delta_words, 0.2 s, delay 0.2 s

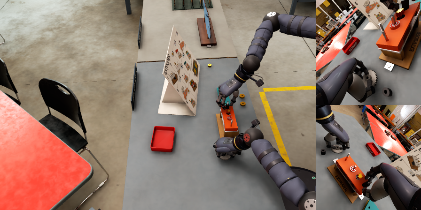R 257 986 987, 1 100 0, -94 1 -34, 25, tips 15 27 124, 23 66 125, 6 67 125, -10 40 66, -22 39 59. L 215 1080 771, 0 100 0, 86 0 -51, 7, tips 20 -31 106, 18 -62 108, 6 -45 63, -10 -43 56, -22 -42 51. Base. Camera 1923, -5 70 71, 100 7 0

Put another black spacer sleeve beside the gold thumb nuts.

R right 0 close 9t500505500i500497501m500495500r500500500l500500500 L right 0 close 7t500497499i501504499m500501500r500500500l501500500 B500500500
